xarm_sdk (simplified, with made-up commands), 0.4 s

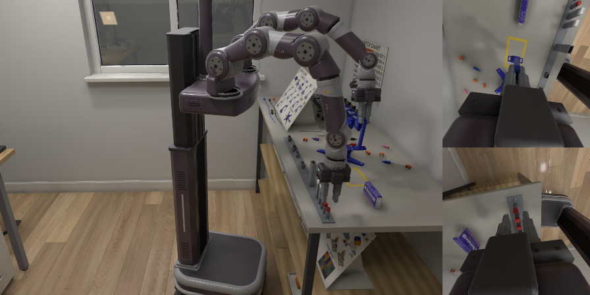R 454 -330 84, 0 0 -100, -96 -26 0, 28. L 572 -7 251, 5 -19 -98, -97 -26 0, 9. Base. Camera 344 -1365 725, -22 88 -42, 97 24 -1
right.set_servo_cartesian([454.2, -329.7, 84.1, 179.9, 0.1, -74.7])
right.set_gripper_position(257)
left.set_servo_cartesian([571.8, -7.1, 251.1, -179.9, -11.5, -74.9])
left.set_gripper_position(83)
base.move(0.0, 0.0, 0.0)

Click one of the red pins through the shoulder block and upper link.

right.set_servo_cartesian([454.9, -329.6, 78.9, 180.1, 0.1, -74.8])
left.set_servo_cartesian([571.4, -7.2, 251.5, -179.9, -11.5, -74.9])
left.set_gripper_position(0)
